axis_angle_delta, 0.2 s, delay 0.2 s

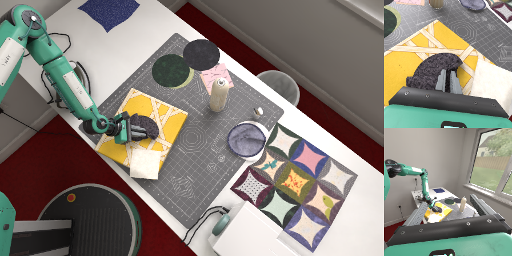R 598 -83 1273, -17 98 -7, 95 18 27, 110. L 413 421 792, 65 7 -76, 11 -99 0, 12. Camera 625 81 1863, 0 31 -95, 100 -3 -1

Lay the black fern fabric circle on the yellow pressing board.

right position: 0.0 0.0 0.0; rotation: 0.46 -0.88 -0.08 0.1
left position: 0.2 -2.1 -0.2; rotation: 0.46 0.85 -0.26 0.6; gripper: 6.0
